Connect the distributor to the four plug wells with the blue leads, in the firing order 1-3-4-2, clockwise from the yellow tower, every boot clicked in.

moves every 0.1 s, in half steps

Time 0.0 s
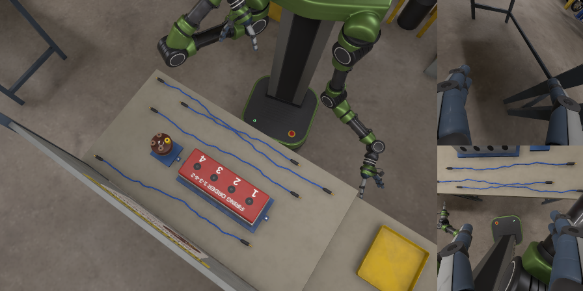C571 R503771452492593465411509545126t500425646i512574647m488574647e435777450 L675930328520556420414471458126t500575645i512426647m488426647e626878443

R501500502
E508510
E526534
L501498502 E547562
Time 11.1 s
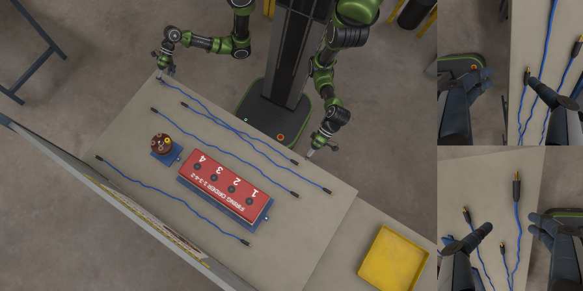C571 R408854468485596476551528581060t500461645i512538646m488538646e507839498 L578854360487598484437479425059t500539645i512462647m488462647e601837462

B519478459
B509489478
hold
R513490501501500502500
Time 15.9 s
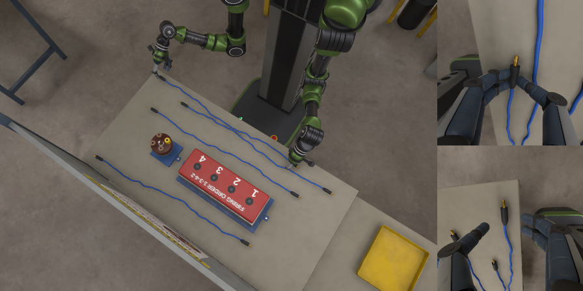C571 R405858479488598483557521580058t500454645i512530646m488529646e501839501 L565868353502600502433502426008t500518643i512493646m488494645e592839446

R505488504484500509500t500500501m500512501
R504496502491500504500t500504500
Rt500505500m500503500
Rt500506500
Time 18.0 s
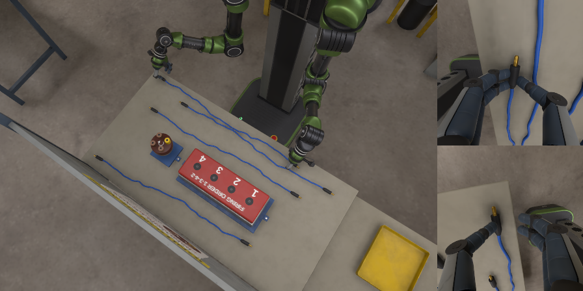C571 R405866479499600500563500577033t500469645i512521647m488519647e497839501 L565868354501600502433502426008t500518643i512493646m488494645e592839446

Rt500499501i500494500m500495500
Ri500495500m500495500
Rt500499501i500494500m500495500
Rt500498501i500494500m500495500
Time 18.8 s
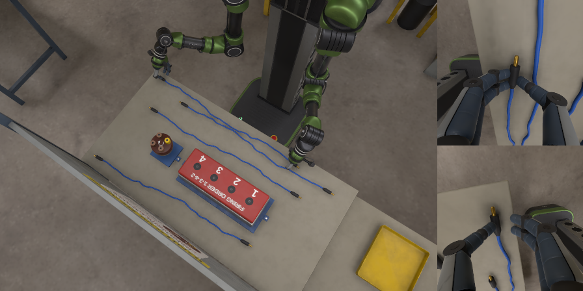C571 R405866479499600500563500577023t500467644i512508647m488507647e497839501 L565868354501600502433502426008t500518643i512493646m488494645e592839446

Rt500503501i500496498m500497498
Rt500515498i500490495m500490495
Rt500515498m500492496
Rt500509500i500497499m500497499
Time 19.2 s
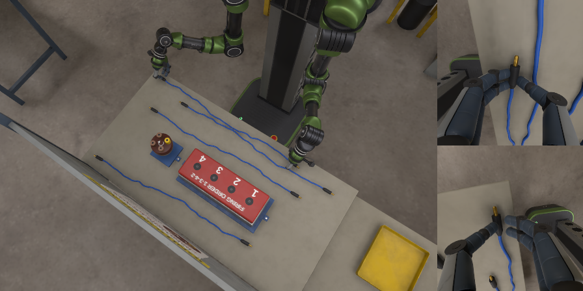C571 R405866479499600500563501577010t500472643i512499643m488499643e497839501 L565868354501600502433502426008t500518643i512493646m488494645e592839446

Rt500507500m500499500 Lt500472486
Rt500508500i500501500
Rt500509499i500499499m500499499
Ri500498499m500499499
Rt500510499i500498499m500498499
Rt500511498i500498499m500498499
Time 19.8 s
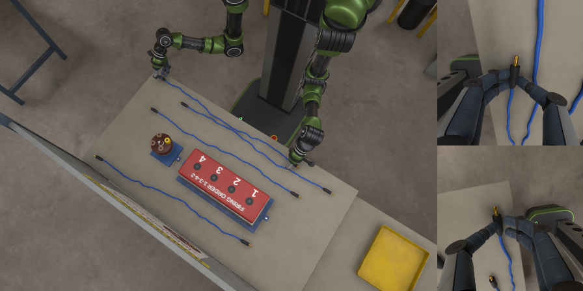C571 R405866479499600500563501577008t500472643i512498643m488497642e497839501 L565868354501600502433502426008t500518643i512493646m488494645e592839446

Rt500512498i500498499m500498499
Rt500511498i500498499m500498499
Rt500509499i500498499m500498499
Rt500504500m500499499
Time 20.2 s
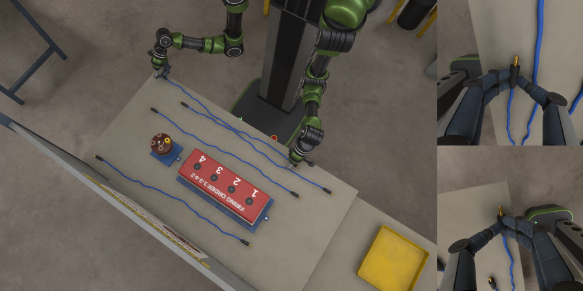C571 R405867479500600501564499577000t500479641i512497642m488497642e497839501 L565868354501600502433502426008t500518643i512493646m488494645e592839446

R500500500500500500500t500500502i500502501m500502501
Rt500496503i500505503m500505503
Rt500494503i500506503m500506503
Rt500498502i500501502m500501502
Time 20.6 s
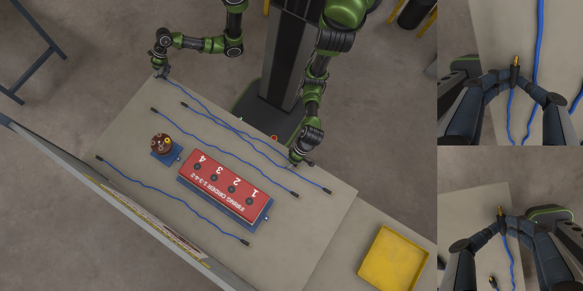C571 R405866479500600500564500577008t500476644i512501645m488501645e497839501 L565868354502600502433502426008t500518643i512493646m488494645e592839446

Rt500500501
R500500500500500500500
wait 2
Rt500501500i500498500m500498500 Li500526485
R500500500
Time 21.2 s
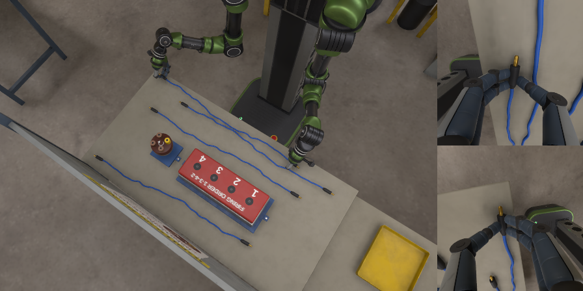C571 R405866479500600500564500577005t500477644i512499645m488499645e497839501 L565868354502600502433502426008t500518643i512493646m488494645e592839446

Rt500502500
Rm500498499
R503500500i500499499
Rt500501500m500498500
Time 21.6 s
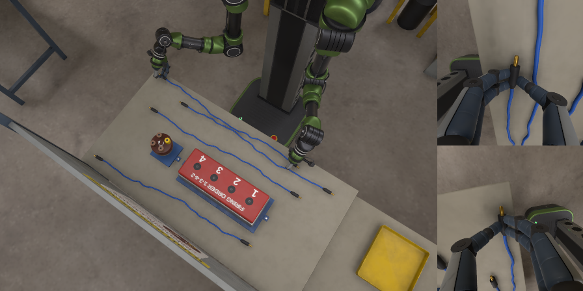C571 R405866479500600500564500577002t500479644i512498645m488497645e497839501 L565868354502600502433502426008t500518643i512493646m488494645e592839446

R504506502502500499500t500499500i500503501m500504501
R506518505502500496500t500492502i500520504m500520504
R507522507504498495500t500484502i500529503m500532503
Rt500484501i500531501m500534501
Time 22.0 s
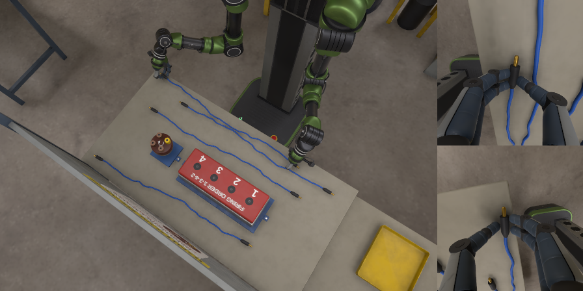C571 R405868480501600501564498577024t500472645i512512647m488513648e497839501 L565868354502600502433502426008t500518643i512493646m488494645e592839446

Rt500489500i500526499m500525499
Rt500490500i500516499
R502504499t500492500
Rt500493501
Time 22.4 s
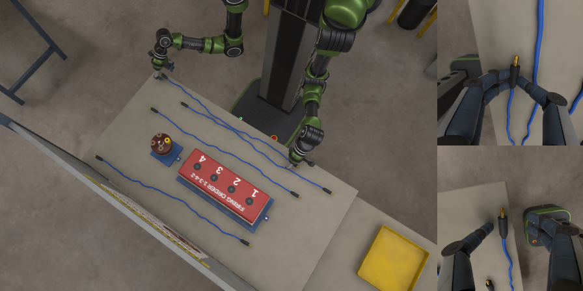C571 R406868480501600502563498578057t500462645i512537647m488537647e497839501 L565868354502600502433502426008t500518643i512493646m488494645e592839446

Rt500494501
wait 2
R499500498t500496501
R500494500
R500486500500500500500
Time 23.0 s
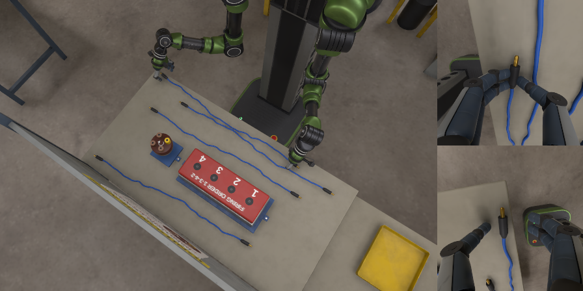C571 R406868480502600502563498578063t500457646i512538647m488538647e497839501 L565868354502600502433502426008t500518643i512493646m488494645e592839446

R503476500497500502500
R504466502490500507500t500502500
R507462507485500513500t500504500 Lt500473487i500526484m500525485
R508462511477498519500
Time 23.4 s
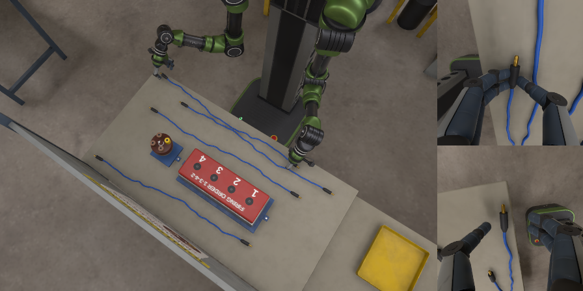C571 R406863481497600496563505578062t500459646i512538647m488538647e498839501 L565868354502600502433502426008t500518643i512493646m488494645e592839446

R511468512473498521500
R512476514473500521500
R510482510478500518500t500501499
R507488507485502513500
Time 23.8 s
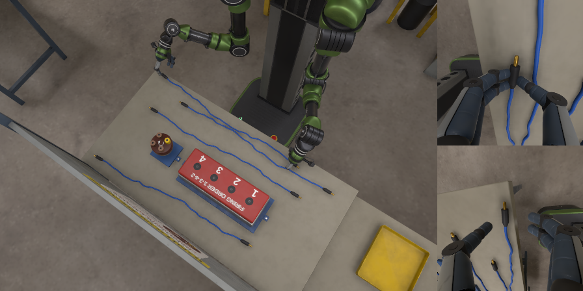C571 R407859482486597482561523576060t500461646i512538647m488538647e506839501 L565868354501600502433502426008t500518643i512493646m488494645e592839446

hold
R501498502495500503500
hold
hold
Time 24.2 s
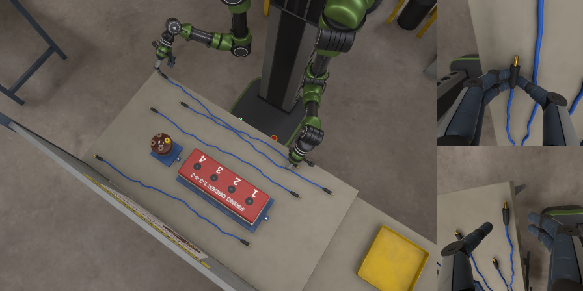C571 R407858482483596479560527575059t500461645i512538647m488538647e508839500 L565868354501600502433502426008t500518643i512493646m488494645e592839446

hold
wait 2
R503502500505502497500t500505500i500495500m500495500
R503508500510502493500
R503516500518504484500t500505500i500495500m500495500
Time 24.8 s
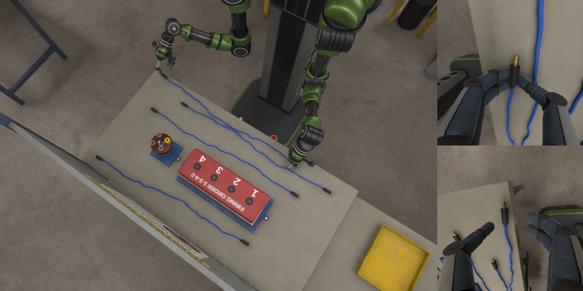C571 R408859483486597482561523576052t500465645i512534647m488534647e507839500 L565868354501600502433502426008t500518643i512493646m488494645e592839446

R503524500525508477500t500505500i500495500m500495500
R502530499530510474500t500505500i500495500m500495500
R503532500530512476500t500505500i500495500m500494500
R503534500522510482500t500505500i500495500m500494500
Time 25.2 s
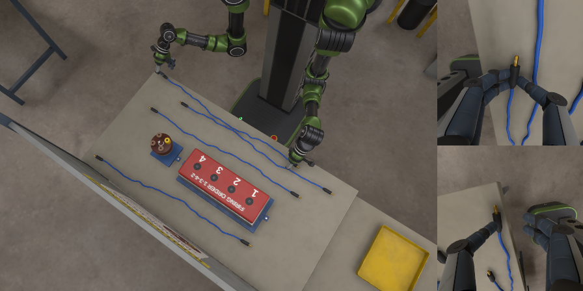C571 R408864483499600498567502574041t500471645i512529647m488528647e502839501 L565868354502600502433502426008t500518643i512493646m488494645e592839446

R503532500513506491500t500505500i500495500m500494500
R503526500507502495500t500499500i500495500m500494500
R505526504i500495500m500494500
R505526504502500496500i500495500m500494500
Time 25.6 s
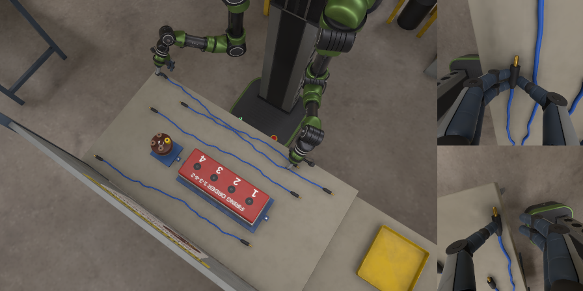C571 R408866483500600502569499573034t500470644i512523647m488521647e501839501 L565868354501600502433502426008t500518643i512493645m488494645e592839446

Rt500498501i500495500m500494500
Ri500495500m500494500
Rt500498502i500495500m500494500
Rt500497502i500495500m500494500
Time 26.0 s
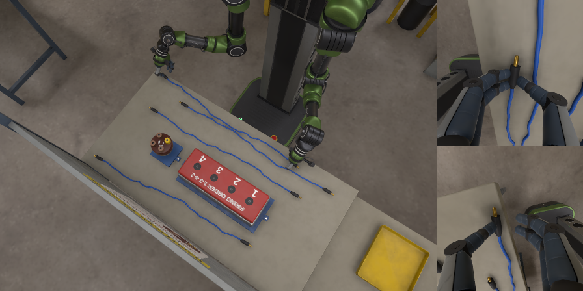C571 R408866482500600501569500573031t500468644i512517647m488514647e501839501 L565868354501600502433502426008t500518643i512493645m488494645e592839446

Ri500495500m500494500
R506520505t500499501i500495500m500494500
Rt500499501i500495500m500494500
Rt500499501i500495500m500494499
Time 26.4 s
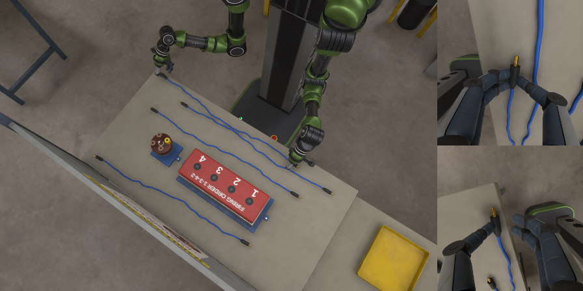C571 R408866483500600501569500573026t500466644i512512647m488507647e501839501 L565868354501600502433502426008t500518643i512493645m488494645e592839446

Rt500499501i500495500
Ri500494500
Rt500499501i500497500m500499500
Rt500506500i500497498m500496498
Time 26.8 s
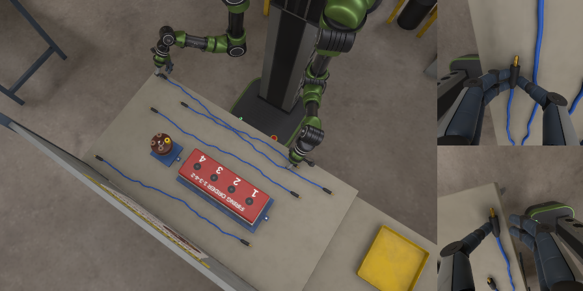C571 R408866483500600501569500573027t500462644i512506647m488504646e501839501 L565868354501600502433502426008t500518643i512493645m488494645e592839446

hold
hold
Rm500499500
hold
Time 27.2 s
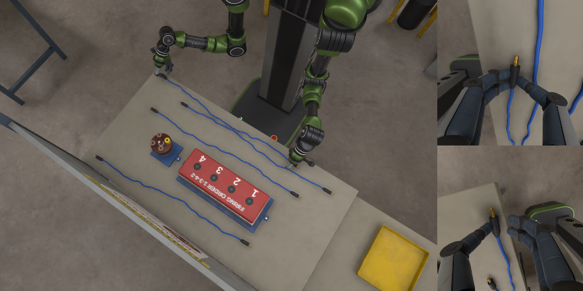C571 R408867482500600501569500573023t500463644i512505645m488501645e501839501 L565868354501600502433502426008t500518643i512493645m488494645e592839446

hold
hold
hold
hold
hold
hold
hold
hold
hold
hold
Lt500473488i500527483
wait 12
R507512507502500496500m500501500
R509506509500500497500t500504501i500508501m500509501
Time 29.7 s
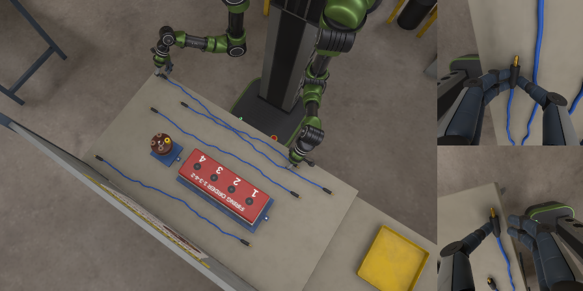C571 R408866483500600501569500573022t500463644i512505645m488501645e501839501 L565868354501600502433502426008t500518644i512493645m488494645e592839446

R511494512495500503500t500500501i500522502m500525502
R513480515490500510500t500498502i500529502m500529502
R513468515483498517500t500498501i500526500m500528500
R512458514478498521500i500516500 Lt500470484i500524487m500523487
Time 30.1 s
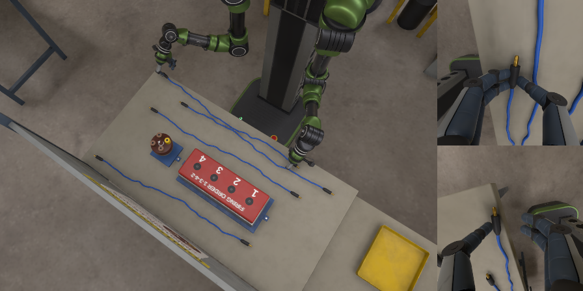C571 R409864485495600495568507573051t500462646i512531647m488528647e505839501 L565868354501600502433502426008t500518644i512493645m488494645e592839446

R511462509476500522500
R509470506478500518500m500504500
R505482504483500514500
hold
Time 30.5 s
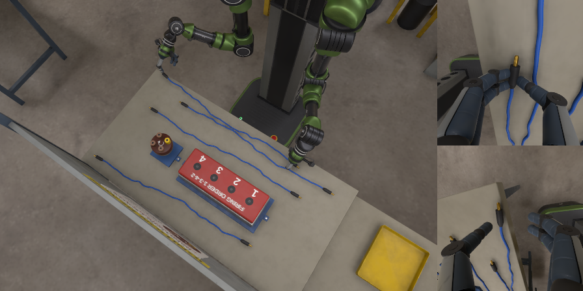C571 R411859485485597483567523571060t500461645i512538647m488538646e511839500 L565868354502600502433502426008t500518643i512493646m488494645e592839446

R503496500
hold
R502500499498500501500
R500500500
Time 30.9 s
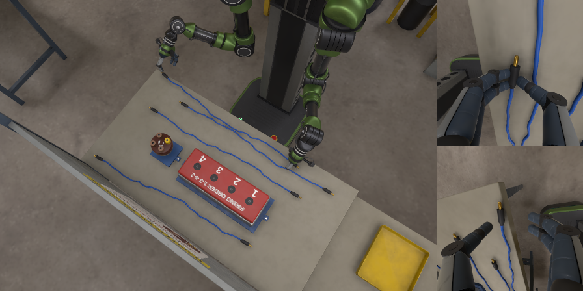C571 R411858485483597481566525571060t500461645i512538647m488538647e512838500 L565868354502600502433502426008t500518643i512493646m488494645e592839446

hold
hold
R500502500505500497500t500505500i500495500m500495500
R500508497509502491500
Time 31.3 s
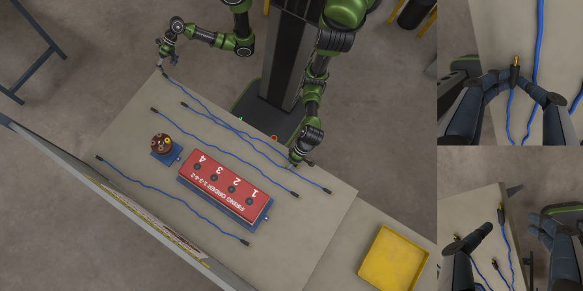C571 R411858485484597482566525571056t500463646i512536647m488536647e512838500 L565868354502600502433502426008t500518643i512493646m488494645e592839446

R498516494517504483500t500505500i500495500m500495500
R496524491523506477500t500505500i500495500m500495500
R495530489529506475500t500505500i500494500m500495500
R493532490527508476500t500505500i500494500m500495500
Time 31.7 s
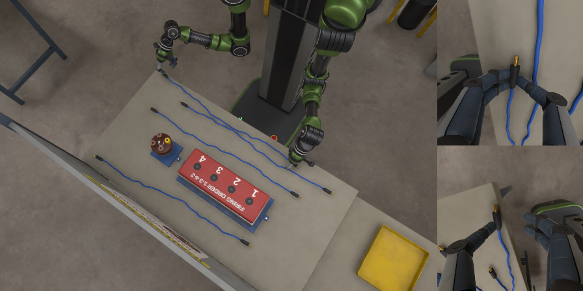C571 R410863484495600495570507571044t500469646i512530647m488530647e506839501 L565868354502600502433502426008t500518643i512493646m488494645e592839446

R497534492520508483500t500505500i500494500m500495500
R499532496512506489500t500505500i500494500m500495500
R502526499t500501500i500494500m500495500
R504526502t500499500i500494499m500495500
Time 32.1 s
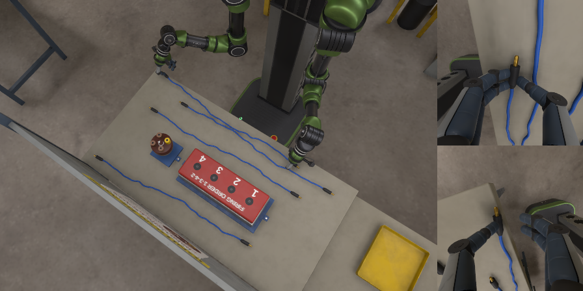C571 R409866483500600501573499569034t500472645i512523647m488524647e502839501 L565868354501600502433502426008t500518643i512493646m488494645e592839446

Ri500494500m500495500
Ri500494500m500495500
Rt500498501i500495500m500495500
Rt500497502i500494500m500495500
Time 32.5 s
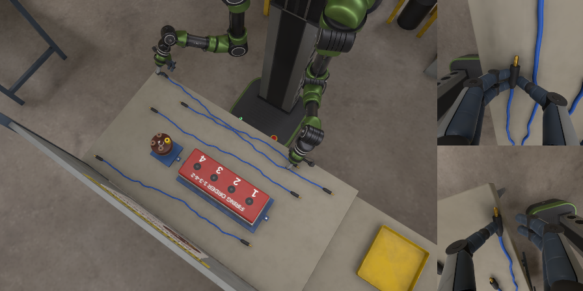C571 R409866483500600501573500569030t500471644i512516647m488519647e503839501 L565868354501600502433502426008t500518643i512493646m488494645e592839446

Ri500494500m500495500
Rt500498501i500494500m500495500
Ri500494500m500495500
Rt500498501i500494500m500495500
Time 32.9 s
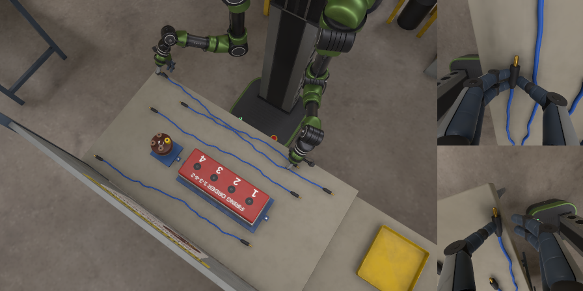C571 R409866483500600501573500569026t500468644i512510647m488513647e503839501 L565868354501600502433502426008t500518643i512493646m488494645e592839446

Ri500494500m500495500
Rt500498502m500495500
Rm500495500
Rt500499501m500497500
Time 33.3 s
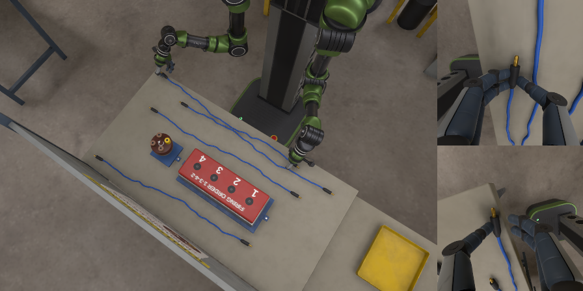C571 R409866483500600501573500569026t500462645i512505647m488507647e503839501 L565868354501600502433502426008t500518643i512493646m488494645e592839446

Rt500507500i500495498m500497498
Rt500509499
Rt500508499i500495498m500497498
Rt500507499i500497498m500497499
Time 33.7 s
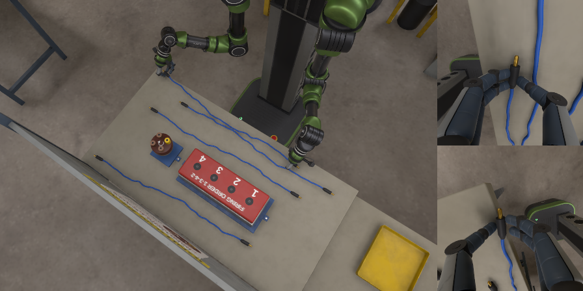C571 R409868484501600501573498569016t500469644i512501645m488504645e503839501 L565868354502600502433502426008t500518643i512493646m488494645e592839446

Rt500507499i500496498m500496499
Rt500507499i500495498m500496499
Rt500507499i500494498m500496499
Rt500508499i500493498m500496499
